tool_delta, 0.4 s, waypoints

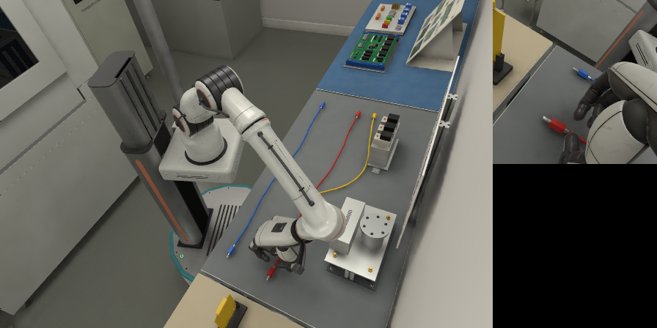R -75 958 441, -6 99 -10, -87 0 50, 10, tips 24 44 155, 25 90 157, 9 61 105, -14 57 94, -31 56 84. Base. Camera 977, -12 74 66, 99 16 0

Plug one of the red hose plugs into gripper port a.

R513499519500500500501t500500500i500500500m500500499r500500500l500500500 B500500501
